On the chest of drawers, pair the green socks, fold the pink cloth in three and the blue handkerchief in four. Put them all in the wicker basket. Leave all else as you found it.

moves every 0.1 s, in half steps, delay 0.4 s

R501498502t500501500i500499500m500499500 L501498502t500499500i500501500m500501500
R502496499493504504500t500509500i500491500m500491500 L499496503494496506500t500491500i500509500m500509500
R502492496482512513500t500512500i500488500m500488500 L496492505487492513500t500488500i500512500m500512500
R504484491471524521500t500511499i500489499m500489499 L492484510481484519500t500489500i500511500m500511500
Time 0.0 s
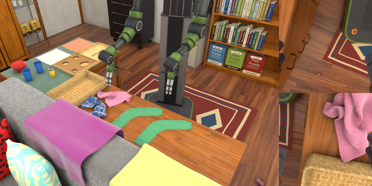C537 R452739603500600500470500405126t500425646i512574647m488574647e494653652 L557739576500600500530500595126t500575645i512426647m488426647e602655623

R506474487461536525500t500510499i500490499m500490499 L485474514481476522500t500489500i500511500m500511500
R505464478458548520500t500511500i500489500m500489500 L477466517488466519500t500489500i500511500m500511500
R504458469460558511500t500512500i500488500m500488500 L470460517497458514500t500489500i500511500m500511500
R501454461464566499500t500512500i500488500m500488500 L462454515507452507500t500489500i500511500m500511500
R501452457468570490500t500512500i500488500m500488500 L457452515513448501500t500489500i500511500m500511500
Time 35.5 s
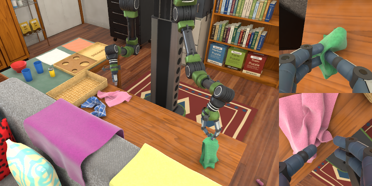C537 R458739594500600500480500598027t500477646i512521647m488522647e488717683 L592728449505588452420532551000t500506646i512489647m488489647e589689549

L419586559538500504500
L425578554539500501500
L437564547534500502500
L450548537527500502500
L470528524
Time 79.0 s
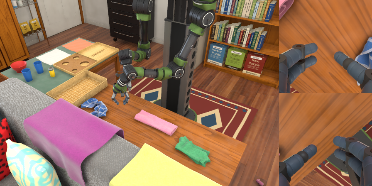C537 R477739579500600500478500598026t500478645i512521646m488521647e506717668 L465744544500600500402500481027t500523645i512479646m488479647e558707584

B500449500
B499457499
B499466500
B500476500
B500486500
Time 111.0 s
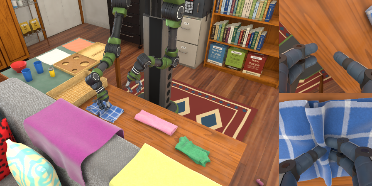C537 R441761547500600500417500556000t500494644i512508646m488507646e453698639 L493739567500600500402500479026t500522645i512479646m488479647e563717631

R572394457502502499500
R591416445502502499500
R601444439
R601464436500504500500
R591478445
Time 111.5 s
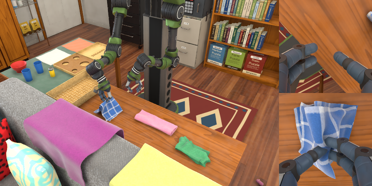C537 R447739543500600500418500557000t500494644i512508646m488507646e455697637 L493739567500600500402500479026t500522645i512479646m488479647e563717631

R572486457
R545492474
hold
hold
hold
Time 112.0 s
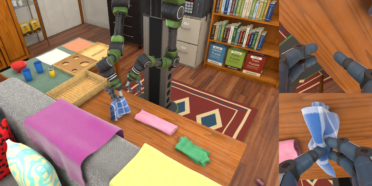C537 R469729530500600501419500558000t500494644i512508646m488507646e463687624 L493739567500600500402500479026t500522645i512479646m488479647e563717631

hold
hold
R486516511
R469534522497500499500
R443548541496500498500
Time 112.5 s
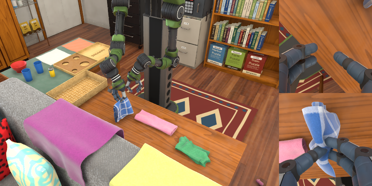C537 R471728528500600500419500558000t500494644i512508646m488507646e464686623 L493739567500600500402500479026t500522645i512479646m488479647e563717631

R424548555494500494500
R408540568492502491500
R401534575490500488500
R399536576487500482500
R401546575483500477500
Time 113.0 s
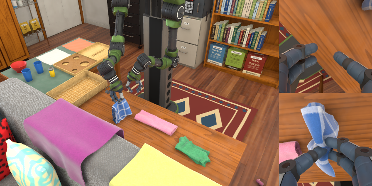C537 R466734532501600499419502558000t500494644i512508646m488507646e463689626 L493739567500600500402500479026t500522645i512479646m488479647e563717631

R406562572481500470500
R411574566476500466500
R422580556475500464500
R434578549475500464500
R449568539479500471500
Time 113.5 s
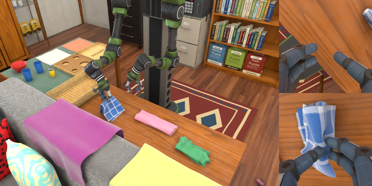C537 R443744548515598488421519558000t500494644i512508646m488507646e452701645 L493739567500600500402500479026t500522645i512479646m488479647e563717631

R463554531483500477500
R478534518490502488500
hold
hold
hold
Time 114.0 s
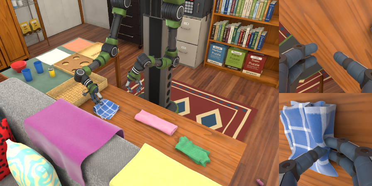C537 R430759557538588473428547552000t500494644i512508646m488507646e444703652 L493739567500600500402500479026t500522645i512479646m488479647e563717631

hold
hold
hold
hold
hold
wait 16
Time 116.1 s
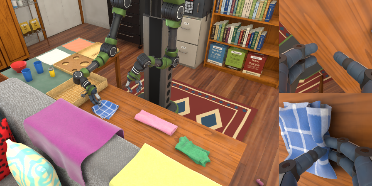C537 R429762558540587471430549551000t500494644i512508646m488507646e443703653 L493739567500600500402500479026t500522645i512479646m488479647e563717631

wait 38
R500472500507508503500
R499444498517518508500
R499410498527528513500
R501390497532536517500
R501376497534544521500
R501368497535548525500
R493366500533552526500
R482368505530556526500
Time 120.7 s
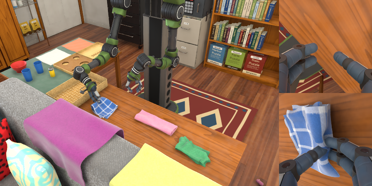C537 R428750558531593478435537566000t500494644i512508646m488507646e446705655 L493739567500600500402500479026t500522645i512479646m488479647e563717631

R459382514527560523500
R436402526520562520500
R410430538512560516500
R393456549506554510500
R382474553502550506500
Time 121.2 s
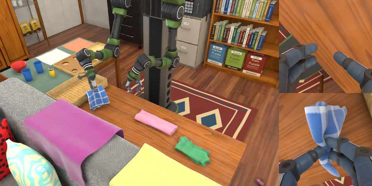C537 R425723558508599493461509592000t500494644i512508646m488507646e449703650 L493739567500600500402500479026t500522645i512479646m488479647e563717631

R381486554499546503500
R381490554498546504500
R381492554497546502500
R381492554497546502500
R381492554497544502500
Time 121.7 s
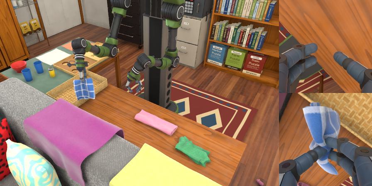C537 R403713568499600497500503600000t500494644i512508646m488507646e443702650 L493739567500600500402500479026t500522645i512479646m488479647e563717631

R387492553497542502500
R396492549497540502500
R412494541497534502500
R430494532497526502500
R458496520498516501500
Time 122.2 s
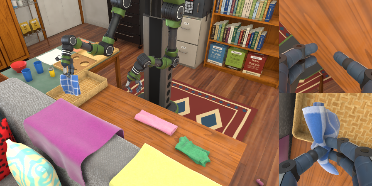C537 R378712579497600496532505595000t500494644i512508646m488507646e435700653 L493739567500600500402500479026t500522645i512479646m488479647e563717631

R480496510
hold
hold
hold
hold
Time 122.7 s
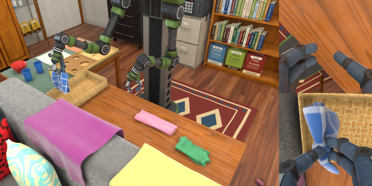C537 R364711585496600495548507587000t500494644i512508646m488507646e430698655 L493739567500600500402500479026t500522645i512479646m488479647e563717631

hold
R503498501
R504498500
hold
hold
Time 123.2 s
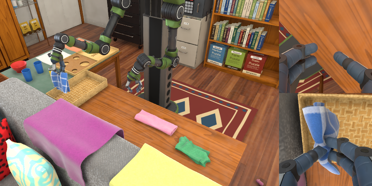C537 R364711585496600495549507587000t500494644i512508646m488507646e430698655 L493739567500600500402500479026t500522645i512479646m488479647e563717631

hold
hold
hold
hold
hold
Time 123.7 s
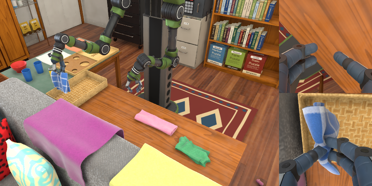C537 R364711585496600495549507587000t500494644i512508646m488507646e430698655 L493739567500600500402500479026t500522645i512479646m488479647e563717631

hold
R504524507502502499500
R507552512503502498500
R513586520505504497500
R520602528505504497500
R533604545503506498500
R547594563500506500500
R561570585493506504500
R572550599488506507500
